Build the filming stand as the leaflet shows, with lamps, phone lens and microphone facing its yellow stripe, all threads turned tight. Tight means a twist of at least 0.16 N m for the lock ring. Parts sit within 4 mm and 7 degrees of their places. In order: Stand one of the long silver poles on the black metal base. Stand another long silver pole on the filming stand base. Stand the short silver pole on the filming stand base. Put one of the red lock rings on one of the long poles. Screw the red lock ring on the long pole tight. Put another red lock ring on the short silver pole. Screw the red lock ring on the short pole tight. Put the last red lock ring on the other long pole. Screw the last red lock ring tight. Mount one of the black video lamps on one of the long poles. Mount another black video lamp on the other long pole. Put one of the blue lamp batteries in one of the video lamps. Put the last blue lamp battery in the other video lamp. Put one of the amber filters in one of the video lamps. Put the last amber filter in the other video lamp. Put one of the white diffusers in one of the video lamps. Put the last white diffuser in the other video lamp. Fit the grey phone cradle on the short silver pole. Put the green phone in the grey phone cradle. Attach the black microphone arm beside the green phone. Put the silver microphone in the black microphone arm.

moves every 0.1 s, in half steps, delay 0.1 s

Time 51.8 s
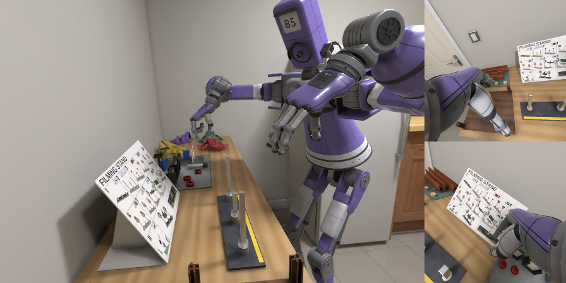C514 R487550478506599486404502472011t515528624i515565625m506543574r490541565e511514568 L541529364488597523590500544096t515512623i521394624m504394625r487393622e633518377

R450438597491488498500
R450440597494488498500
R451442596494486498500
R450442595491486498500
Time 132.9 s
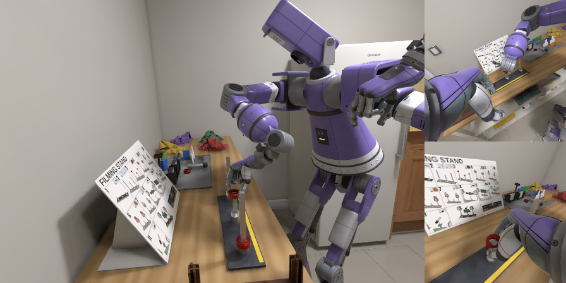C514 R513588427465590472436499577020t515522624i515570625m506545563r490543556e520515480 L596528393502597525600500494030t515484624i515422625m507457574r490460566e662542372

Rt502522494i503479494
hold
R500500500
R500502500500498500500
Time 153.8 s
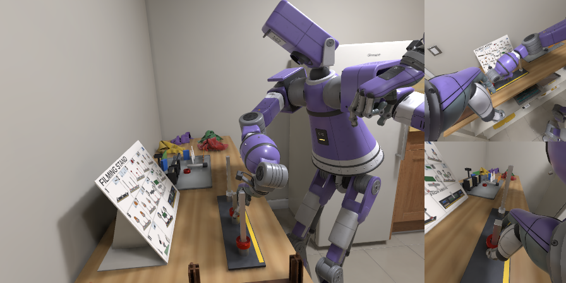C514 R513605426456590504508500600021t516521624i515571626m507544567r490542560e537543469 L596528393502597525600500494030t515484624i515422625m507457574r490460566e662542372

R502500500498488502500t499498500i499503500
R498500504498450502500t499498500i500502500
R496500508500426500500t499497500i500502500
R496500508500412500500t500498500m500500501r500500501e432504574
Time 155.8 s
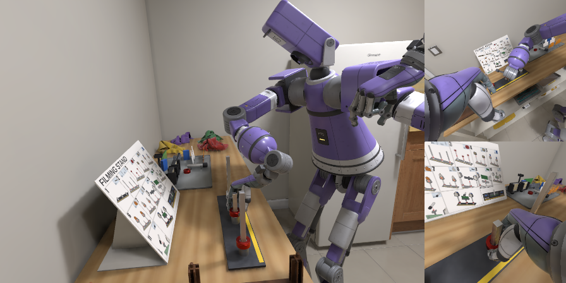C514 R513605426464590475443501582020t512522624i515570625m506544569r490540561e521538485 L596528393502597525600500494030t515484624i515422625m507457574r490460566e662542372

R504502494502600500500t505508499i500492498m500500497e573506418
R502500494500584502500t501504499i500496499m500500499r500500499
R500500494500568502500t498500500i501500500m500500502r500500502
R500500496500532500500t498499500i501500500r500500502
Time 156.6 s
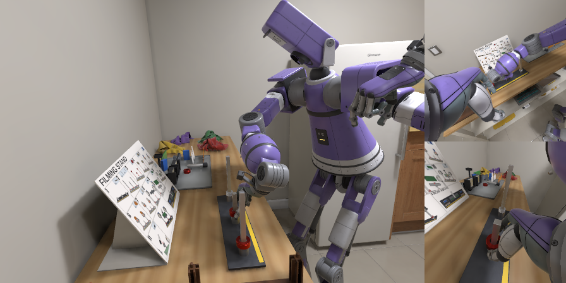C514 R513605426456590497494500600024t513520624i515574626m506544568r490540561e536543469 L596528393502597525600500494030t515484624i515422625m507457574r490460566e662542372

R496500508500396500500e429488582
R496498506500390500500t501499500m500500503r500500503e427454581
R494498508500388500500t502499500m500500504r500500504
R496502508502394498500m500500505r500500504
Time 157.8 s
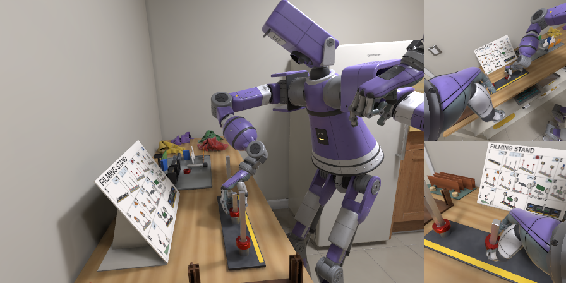C514 R513606427502590456400500495021t515521624i515571625m506544573r490540565e509524507 L596528393502597525600500494030t515484624i515422625m507457574r490460566e662542372

Rt502522495i503480495m500500497r500500497
Rt501519496i502482496m500500497r500500497
R498498498t501517496i501485496m500500497
Rt501515497i501487497m500500497r500500497
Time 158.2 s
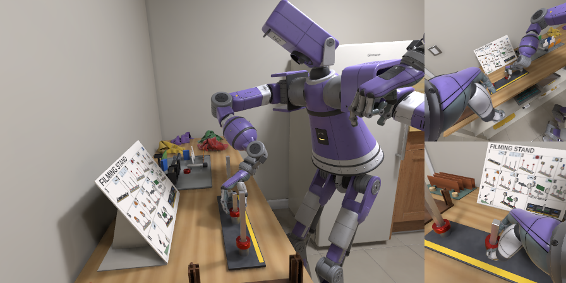C514 R513606427502590456400500495021t515521624i515570625m506544569r490540561e509525507 L596528393502597525600500494030t515484624i515422625m507457574r490460566e662542372

R498500498t501512498i501490498m500500497
Rt501509499i501493499m500500497r500501497
Rt501508499i501495499m500500497
R498500498500504500500t501506499i501496499m500501498r500501499
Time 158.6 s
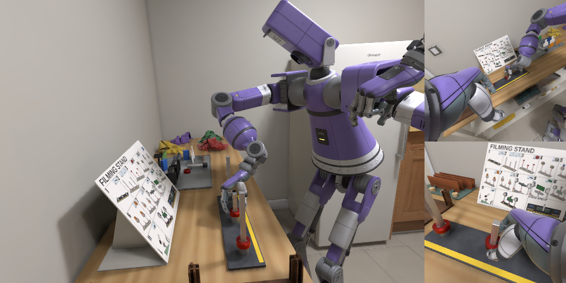C514 R513605427502590456400500495022t514521624i514571625m506544565r490541558e509524507 L596528393502597525600500494030t515484624i515422625m507457574r490460566e662542372

R500500500500520500500t501505499i501497499m500501501e505504478
R502500498500540500500i501498500m500500502r500500502
R504500498500564500500t502509498i501495499
R506500498500582500500t503514498i501491499r500501500
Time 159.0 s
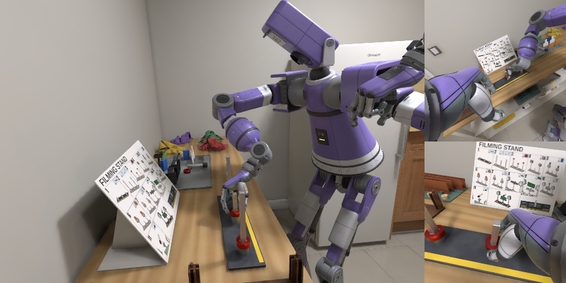C514 R513605426494590456401500515022t514520624i515570625m506544566r490541558e510526503 L596528393502597525600500494030t515484624i515422625m507457574r490460566e662542372

R506502496502598500500t504515497i501490498m500501499
R506500492502610500500i501490498m500501498r500501498
R506500490500616500500t504512498i501492498e575568413
R504500490500614502500t505510499i501493499m500500498r500501498e581558419
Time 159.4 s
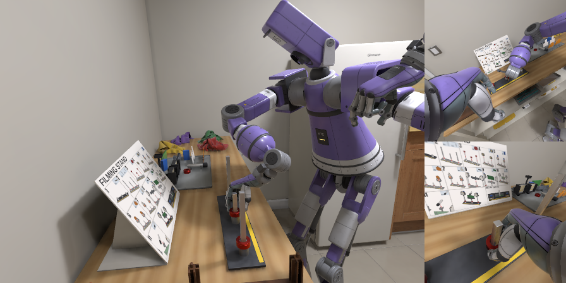C514 R513605426467590471435501576021t512522624i515570625m506545564r490543557e519537487 L596528393502597525600500494030t515484624i515422625m507457574r490460566e662542372

R504502494502604500500t505508499i501493499e577524419
R504502494502594500500t503505499i500494499e573496422
R502502494500576500500t500502500i500498500m500500501r500499501
R500500496500552500500t498499500i500500499
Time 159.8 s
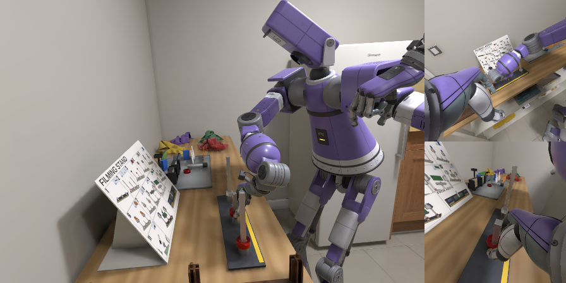C514 R513605426456590501502500600021t515522624i515572625m506545563r490543556e535543470 L596528393502597525600500494030t515484624i515422625m507457574r490460566e662542372

R502500500500510500500i500501500
R502500502500470500500t499498500i500501500
R498500504498438500500t500497500i500502500
R496502508498418500500e430500568
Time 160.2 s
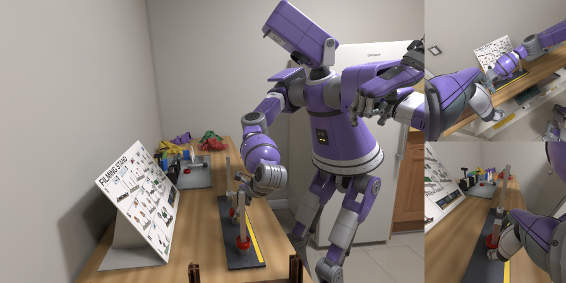C514 R513605426456590500500500600024t513521624i515574626m506545564r490542557e538542467 L596528393502597525600500494030t515484624i515422625m507457574r490460566e662542372

R496502510500404500500i500501500e431500578
R496500506500394500500t501499500m500499503r500499503e429466576
R496500506500390500500t501499500m500499506r500499505
R496498506500390500500t501499500m500499507r500499505
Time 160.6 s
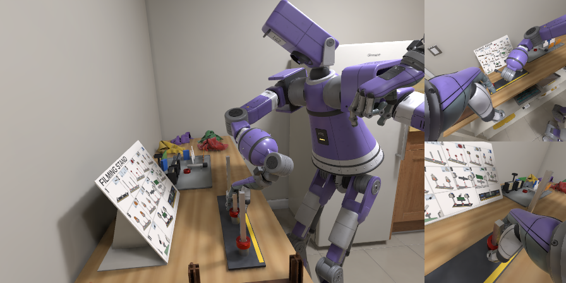C514 R512605426466589470434500575027t513518624i515576625m506544566r490542558e523540483 L596528393501597525600500494030t515484624i515422625m507457574r490460566e662542372

R496500506500398500500t501499500m500500506r500499505
R496500504500410498500t501503500i500497500m500500505r500499505
R496500502500426498500i500496500m500500503
R496498500500450500500t501513498i501487498m500500499r500500499e483468541
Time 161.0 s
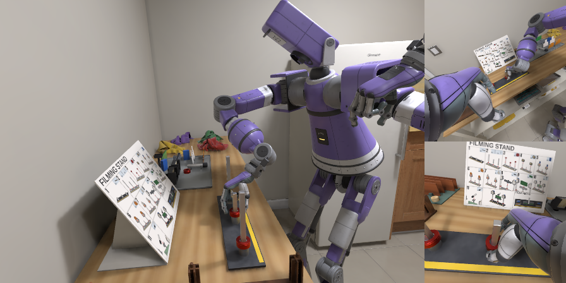C514 R513606427494590456401500514026t515518624i515575626m506543573r490540565e512528500 L596528393501597525600500494030t515484624i515422625m507457574r490460566e662542372

R498498500500490500500t502523495i503478494m500500497r500500497
R500498498500530500500t502527493i503475492m500500497
R504500496500562500500t501519496i502484496m500500497r500500497
R504500496498584500500t502514497i501489497m500500497r500500497
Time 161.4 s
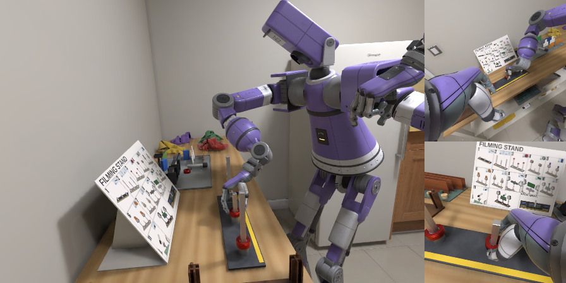C514 R513606427493590457401500515020t514521624i515569625m506543571r490540563e511525502 L596528393502597525600500494030t515484624i515422625m507457574r490460566e662542372

R504500496498598500500t503512498i502492498m500500497
R506500492500610500500t504510498i501494498m500500497r500500497
R506498490500612500500t504509499i501495499m500500497e573566416
R504500490502614500500m500500497r500501497e581558417
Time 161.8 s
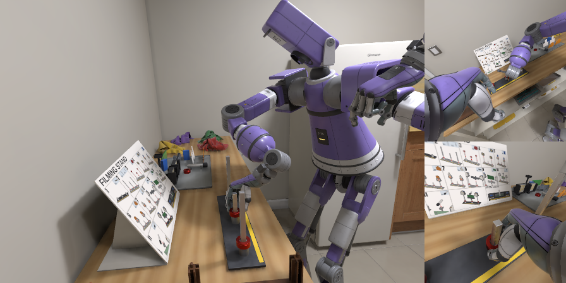C514 R513606426467590471435501576021t513522624i515571625m506544567r490540559e520536487 L596528393502597525600500494030t515484624i515422625m507457574r490460566e662542372

R504502494502606500500t504511498i501489498m500500497e579526417
R504500494502594502500t503509498i501491498
R502500494500576502500t500503499i500497499m500500501r500500501
R500500496500550500500t499499500i500501500r500499501
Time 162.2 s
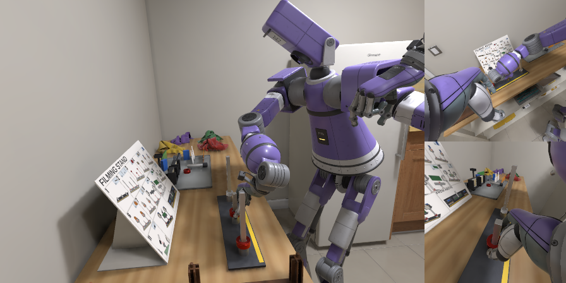C514 R513606426456590502503500600020t515522624i515572625m506544564r490541557e536543470 L596528393502597525600500494030t515484624i515422625m507457574r490460566e662542372

R500500498500508500500t499498500i500501500
R500500502500470500500t499498500i500502500e461494527
R498500506498438500500t500497500i500501500
R498500508500420500500e428500568
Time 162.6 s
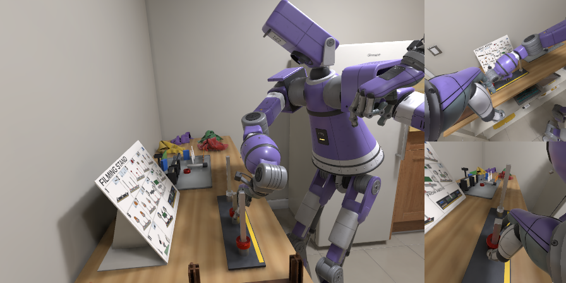C514 R513606426456590501501500600024t513520624i515574625m506544566r490540558e539543467 L596528393502597525600500494030t515484624i515422625m507457574r490460566e662542372

R496500508500402500500e429502582
R496500506500394500500m500500503r500500503e427468578
R494500508500388500500t501499500i500501500m500500506r500500505
R494500508500388500500m500500506r500500506
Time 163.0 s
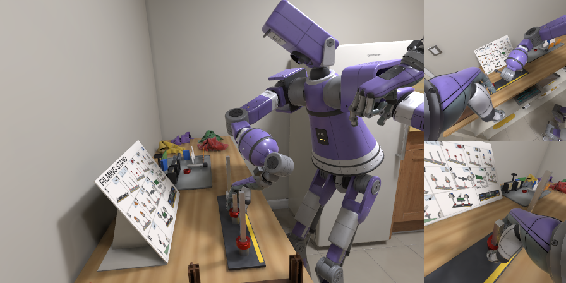C514 R512606426466589471434500575026t514518624i515575625m506543567r490540560e523540482 L596528393501597525600500494030t515484624i515422625m507457574r490460566e662542372

R496500506500398498500m500500505
R496500504500410498500i500498500m500500503r500500503
R496500502500428500500i500496500m500500502r500500502e472454561
R496498500500444500500
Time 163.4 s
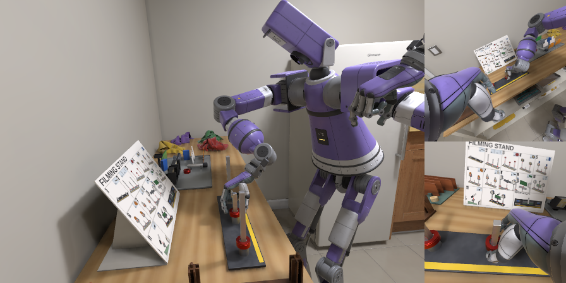C514 R513606427494590456401500514027t515517624i515575625m506543573r490540565e512528500 L596528393501597525600500494030t515484624i515422625m507457574r490460566e662542372

R498498498500470498500t500504500
Rt501514498i501489498m500500498r500500498
Rt500504500i500499500m500500501r500500501
Rt501504500i501496500m500500501r499500500
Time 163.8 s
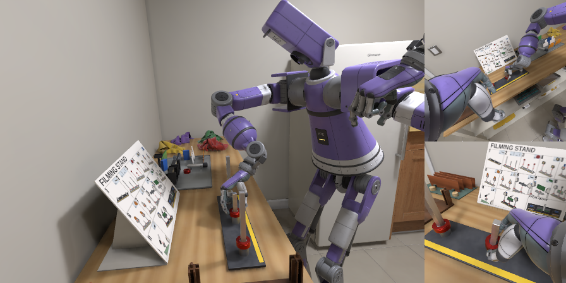C514 R513606427503590456400500495021t515521624i515571625m506543573r490540565e509523506 L596528393502597525600500494030t515484624i515422625m507457574r490460566e662542372

R498500500500504500500t502515498i502486497m500500498r500501498
R500500500500520500500t502524494i503476493r500500497
R502500498500540500500t502522494i502480494m500500497r500500497
R504500498500564502500t502519496i502483496m500500497r500500497
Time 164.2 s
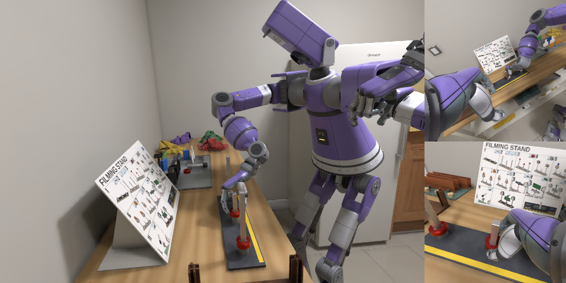C514 R513606427499590456400500504020t514521624i515569625m507543571r490540563e510524505 L596528393502597525600500494030t515484624i515422625m507457574r490460566e662542372

R506500496500584502500t503515497i502487497m500500497
R506500494500598500500t503512498i501491498m500500497r500500497
R506500492500608500500t503509499i500493499m500500497r500501497
R506500490500612502500t504507499i500495499m500500497e573566418
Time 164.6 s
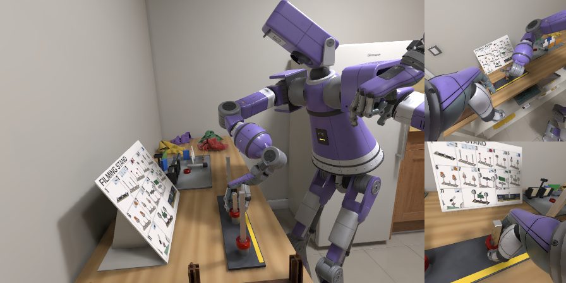C514 R513606426473590465421501562021t513521624i515569625m507543568r490541560e516534491 L596528393502597525600500494030t515484624i515422625m507457574r490460566e662542372

R504502490500612502500t505505500i501496500m500501498e579558421
R506502494502604500500t504503500i501496499m500501500r500500501e577526421
R504502494502592500500t502502500i500497499m500500501
R504500494500574500500t498501500i499499500r500500501
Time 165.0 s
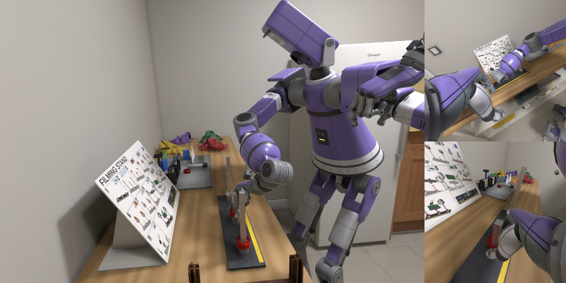C514 R513606426456590495487499599021t516521624i515571626m507544566r490542559e531544474 L596528393502597525600500494030t515484624i515422625m507457574r490460566e662542372

R504500494498552500500t497499500i499500500m500499500r500500499
R502500498498510500500t498498500i500501500e510494488
R500500500500470500500t499498500i500501500
R498500504500438500500t499497500i500501500
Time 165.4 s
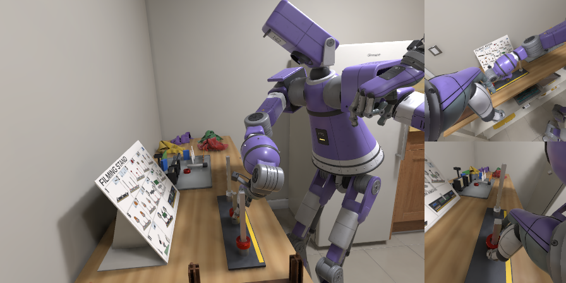C514 R513606426456590505512500599023t514520624i514574626m507543566r490541558e541543465 L596528393502597525600500494030t515484624i515422625m507457574r490460566e662542372

R498502508500418500500t499497500i500502500e428502568
R496500510500404500500t500498500e425500583
R496500506498394500500i501503500m500500503r500499503e425466579
R494500506500388500500t501500500i500501500m500500505r500499505
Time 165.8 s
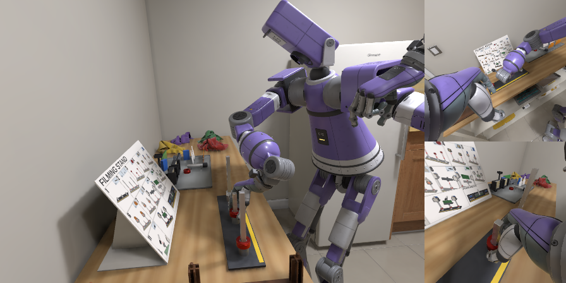C514 R513606426461590478451500587027t513517624i514576626m507543566r490541558e527543478 L596528393501597525600500494030t515484624i515422625m507457574r490460566e662542372

R496500506502392500500t501500500m500500506r500499506
R496500506502396498500t501500500m500500505
R496498504500408498500t501504500i500495500r500500503
R496498502500426498500i501495499
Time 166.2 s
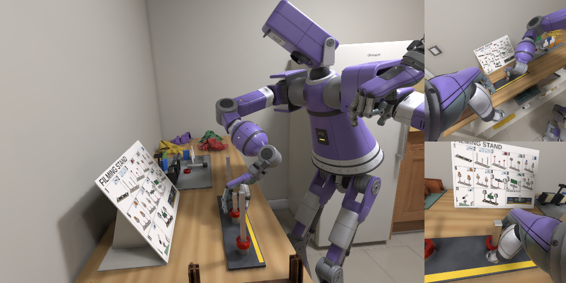C514 R512606426487590458404499528028t514517624i514576626m507543573r490540564e514531495 L596528393501597525600500494030t515484624i515422625m507457574r490460566e662542372

R496500500500448498500t501513498i502486497m500501499r500500499e481468545
R498500498498492498500t502522495i503479494m500500497r500500497
R500500498498530500500m500500497
R504500498500562500500t502522495i502481495m500500497r500500497
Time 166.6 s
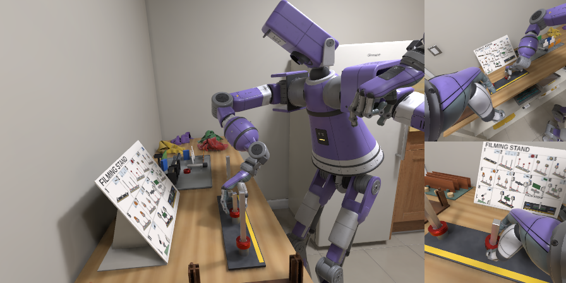C514 R513606427498590456400500505021t515521624i516570625m507543572r490540563e510525504 L596528393502597525600500494030t515484624i515422625m507457574r490460566e662542372

R504500496500582500500t502520495i502483495m500500497r500500497
R504500494500600500500t502519496i502485497m500500497
R506500492500610502500t503517496i502487497m500500497r500501497
R504498490500616502500t503515497i501488498m500500497e575566413
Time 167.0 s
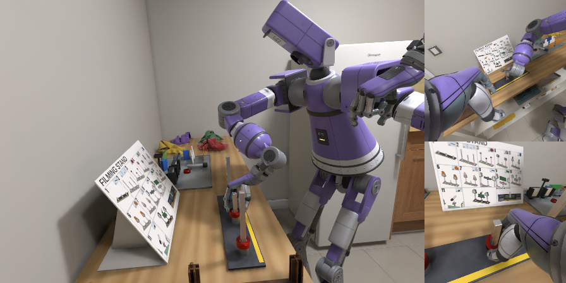C514 R513606427474590465420501561021t513521624i516570625m507543568r490540560e516534492 L596528393502597525600500494030t515484624i515422625m507457574r490460566e662542372

R504500490500616500500t505513498i501490498m500500497r500501497e583558417
R504502492502608500500t506511498i501490498m500500497r500501498e581526417
R504502494502594500500t504507499i501493499e575498419
R504500494500574500500t499502500i500498500m500500501r500500501
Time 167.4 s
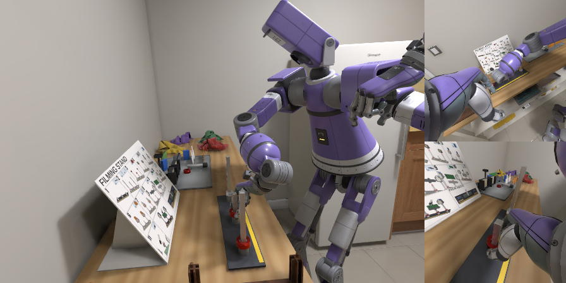C514 R513606426456590495488500599020t515522624i515571625m507543564r490542557e532544474 L596528393502597525600500494030t515484624i515422625m507457574r490460566e662542372

R502500494500550500500t497499500i499500500m500500502
R502500498500510500500t497498500i500501500
R502502502498470500500t498497500i500501500
R498500506498438502500t499497500i500501500
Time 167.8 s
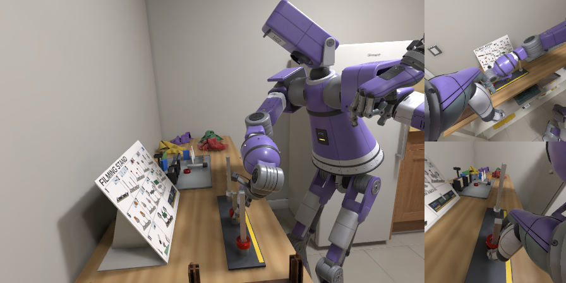C514 R513606426456590506512500599023t513521624i515574626m507543566r490542558e542542464 L596528393502597525600500494030t515484624i515422625m507457574r490460566e662542372

R496500508500418500500t500497500i500502500e428502570
R496500508500400500500m500500501r500499501e427504582
R496500506500394500500t501499500m500500504r500499504e427472580
R494500506500388500500t502499500m500500506r500499505
